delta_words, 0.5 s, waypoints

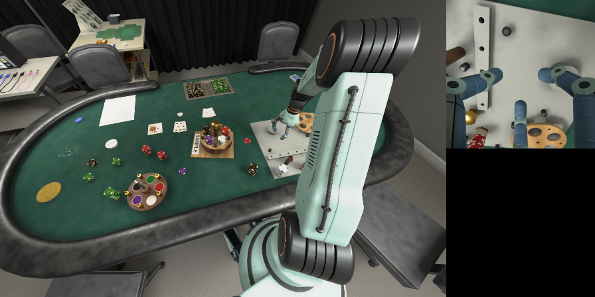R 311 602 514, -1 100 -1, 13 1 99, 52, tips 0 -34 146, 30 17 147, -29 17 146. Base. Camera 1477, 0 83 56, 100 0 0

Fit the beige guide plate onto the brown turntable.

R right 117 down 4 away 49 cw 6 tipright 1 open 1t500500500i501500500m500500500 B500500500
